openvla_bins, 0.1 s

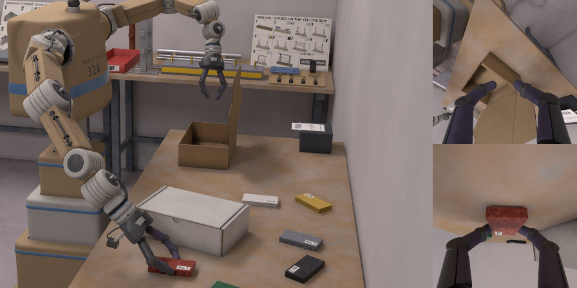R -102 273 1492, 67 73 12, 19 -33 93, 43, tips 0 -29 145, 0 30 146. L -13 -176 2340, -1 100 -8, 81 6 59, 30, tips 0 24 146, 0 -23 147. Base. Camera 786, 3 -94 -34

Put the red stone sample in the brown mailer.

129 119 125 128 128 128 56 128 128 128 128 127 128 128 128 128 128 128 128 61 128 128 128 128 128 128 128 128 128
